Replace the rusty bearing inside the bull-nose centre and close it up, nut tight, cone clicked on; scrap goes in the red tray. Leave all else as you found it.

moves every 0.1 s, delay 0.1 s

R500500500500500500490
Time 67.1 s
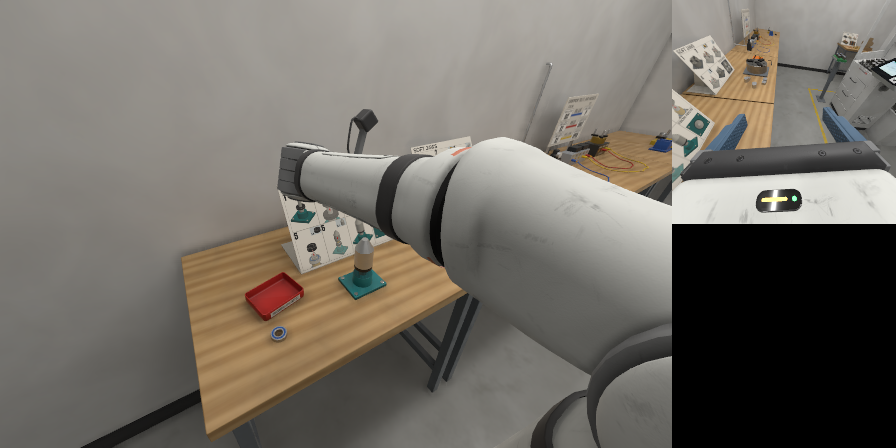C532 R539547362585530544551478417110e535519257

R499505502502503504500
R498512506506507510500
R497519511509511517500
R496525514512515522500
R495528515514518524500
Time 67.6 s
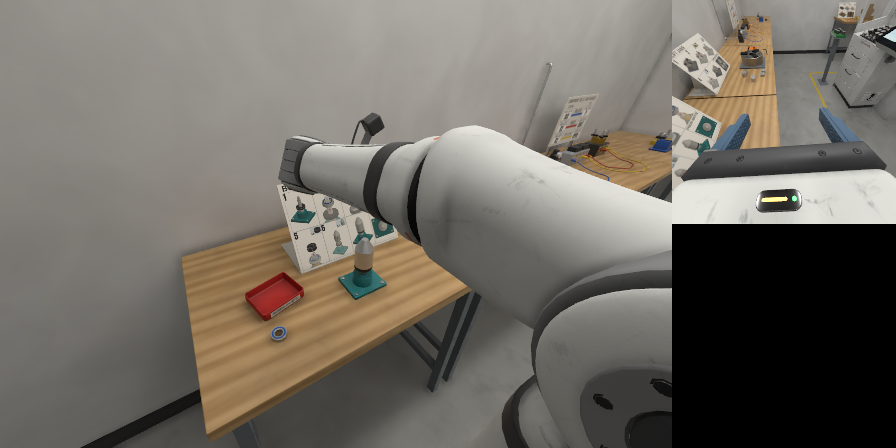C532 R537556367582547534537503407100e531518263

R494530516514520525500
R493529516514520525500
R493528515514520524500
R492528515514520523500
R492528516514521523500
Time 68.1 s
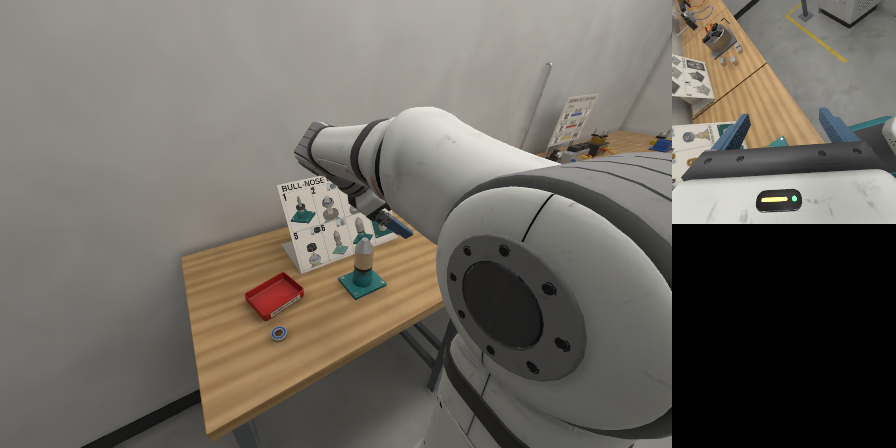C532 R533572376565573522491535407100e526518275

R492527517513521523500
R491526517513522523500
R490525518513522523500
R490525518512523523500
R491525518511523523500
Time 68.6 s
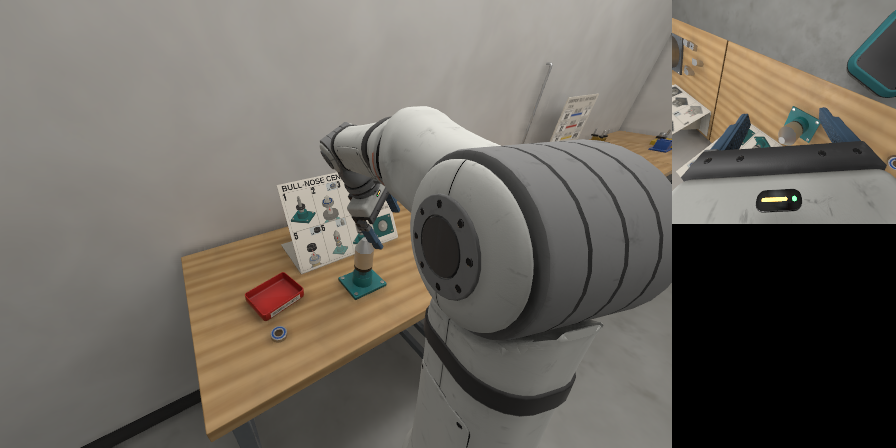C532 R529586385538591519440540431100e525518283

R491524518511523522500
R490523519511524522500
R489522519510524522500
R490523519509525522500
R491522520509525521500
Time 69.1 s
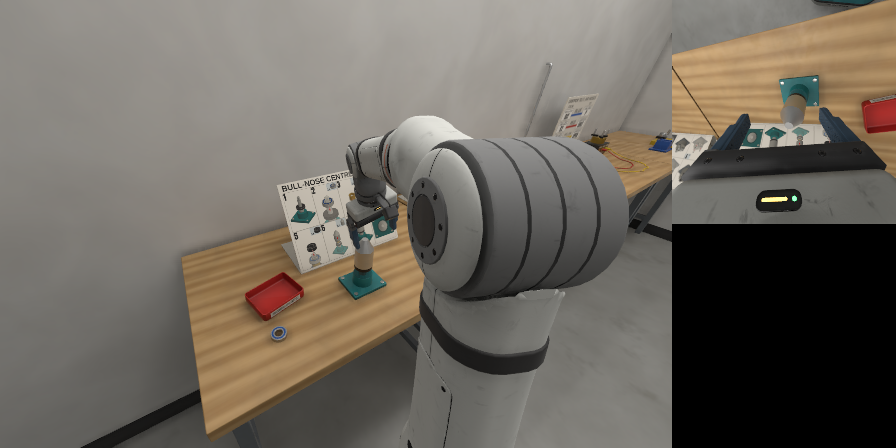C532 R523598395509596526405516473100e526519290

R492519518508522518500
R494514513506517514500
R496508507504510509500
R498503503
hold
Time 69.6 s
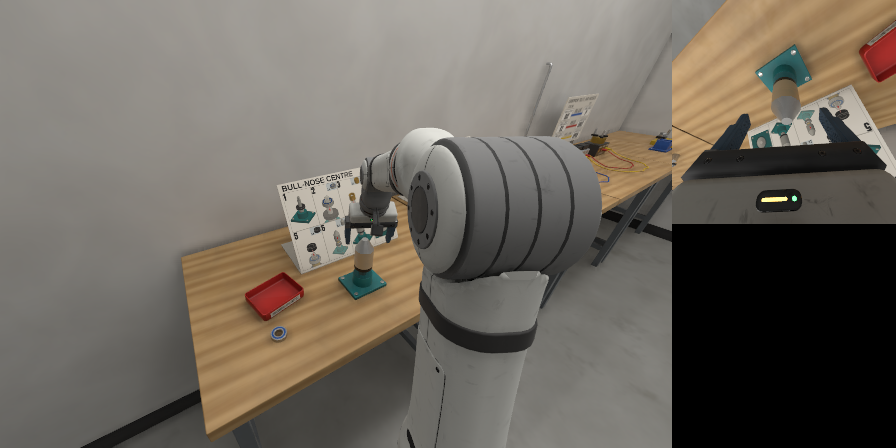C532 R521604401498595532400500495100e526520293

hold
R500501500500500500500
R499510503
R498521508500499500472
R498532512
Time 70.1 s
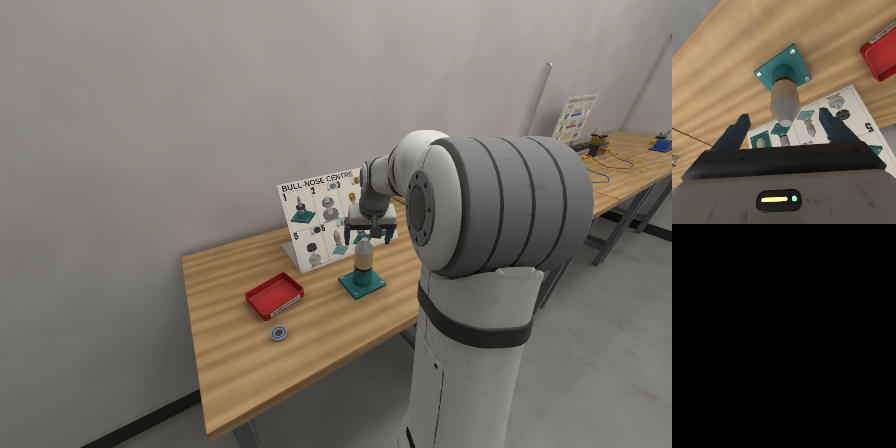C532 R520608402498595532400500494100e526521296

R498536513
R499530510
R500521507
R500512504
R500506502
